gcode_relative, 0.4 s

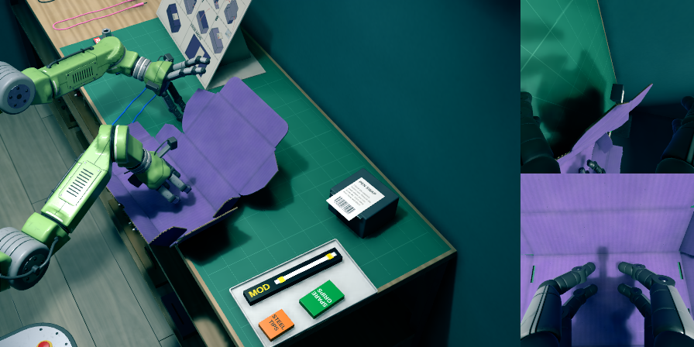R 575 17 827, 51 4 -86, 8 -100 0, 32, tips 19 -24 146, 18 24 146, -18 24 147, -18 -23 147. L 742 205 903, 65 -70 -30, 21 -22 95, 126, tips 18 101 127, 18 -103 128, -18 -101 129, -18 101 129. Base. Camera 205 -1008 2033, 35 58 -73, 86 -51 0

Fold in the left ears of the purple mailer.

T1 G91 G1 X-0.2 Y-0.4 Z0.2 A0.0 B0.0 C0.0 S31.9
T1 M100 (middle) 0.0 1.3 0.1
T1 M100 (ring) 0.0 -1.1 0.0
T2 G91 G1 X4.1 Y-48.8 Z11.9
